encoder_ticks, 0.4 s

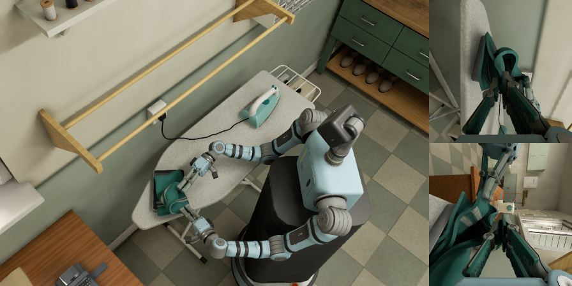R joints 21 2 86 67 -56 28, 555 -49 1016, 64 75 -18, 11 14 98, 4. L joints 23 1 77 67 -61 -159, 543 33 969, 54 -80 -26, 15 -22 96, 4. Torso joints 409. Camera 568 733 2571, -8 -54 -84, -100 4 7
2289,2068,3023,2805,1407,2369,4,2307,2057,2921,2814,1352,235,4,409

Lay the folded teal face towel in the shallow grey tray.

2291,2074,3036,2803,1401,2385,6,2310,2021,2921,2780,1361,240,0,409
